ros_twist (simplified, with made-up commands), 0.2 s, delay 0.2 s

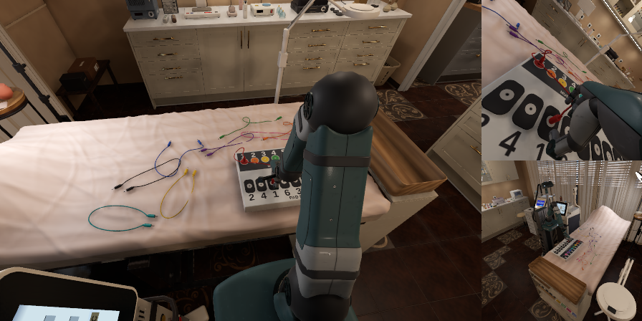R 498 -91 77, 1 -1 -100, 97 -23 1, 39, tips 15 12 111, 14 89 111, 6 44 74. Base. Head -12 49. Camera 16 156 798, 64 -14 -75, -21 -98 0

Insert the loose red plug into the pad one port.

twist: {linear: {x: 0.001, y: 0.000, z: 0.025}, angular: {x: 0.00, y: 0.00, z: 0.00}}
gripper: {position: 0.036}
thumb: {thumb_x: 0.000, thumb_y: 0.000, thumb_z: 0.000}
index: {index_x: 0.003, index_y: -0.015, index_z: 0.000}
middle: {middle_x: 0.000, middle_y: 0.000, middle_z: 0.000}
cmd_vel: {linear: {x: 0.000, y: 0.000}, angular: {z: 0.00}}
head: {pan: 0.00, tilt: 0.00}
